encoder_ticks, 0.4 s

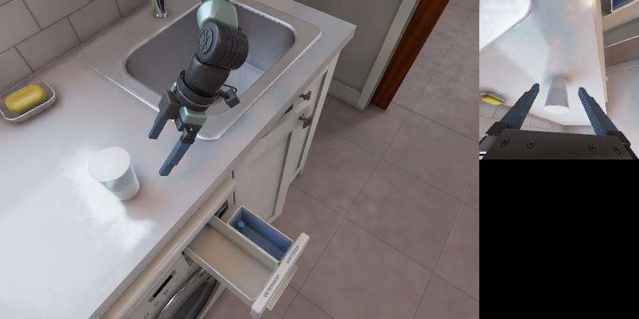R joints 22 92 -111 124 -138 68 -88, 439 252 280, 52 24 -82, -42 91 0, 80. Torso joints 692. Camera 261 578 776, 4 -54 -84, -100 -6 -1
2301,3093,780,3461,475,2825,1044,80,692

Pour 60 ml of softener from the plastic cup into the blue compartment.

2291,3086,776,3428,476,2809,1032,80,692
